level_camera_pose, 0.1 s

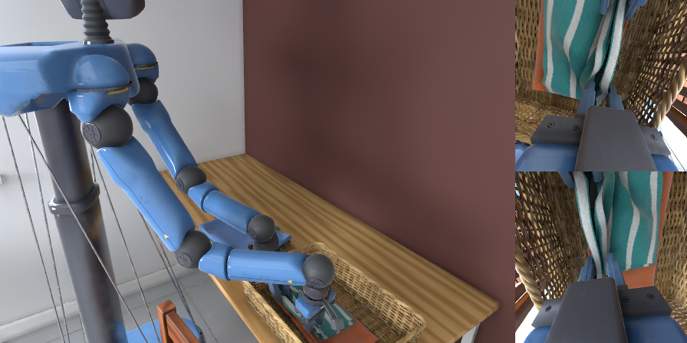R 147 746 711, 4 97 24, 80 -18 57, 24. L 70 744 817, 27 96 -9, -80 17 -57, 24. Base. Camera 805, 0 39 92, 100 0 0
R537687428504597524580482557024 L517686454527596491420517443024 B500500500

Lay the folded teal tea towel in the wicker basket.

R536686427504597524580483557032 L517686454527596491420517443032
